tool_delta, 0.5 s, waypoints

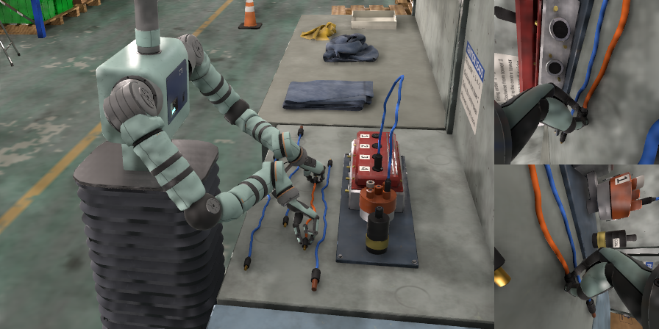R 127 916 1354, -9 86 -50, 98 0 -18, 4, tips 13 26 104, 15 49 105, 6 36 60. L 188 916 1705, 8 86 50, -99 0 17, 3, tips 13 -29 104, 14 -51 105, 5 -37 58. Base. Camera 1729, -2 45 89, 100 4 0

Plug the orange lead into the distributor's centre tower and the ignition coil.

R491500485500508500496t501513496i502486494m500500495 L491499486500507500497t502485494i502515494m500500497 B500500500
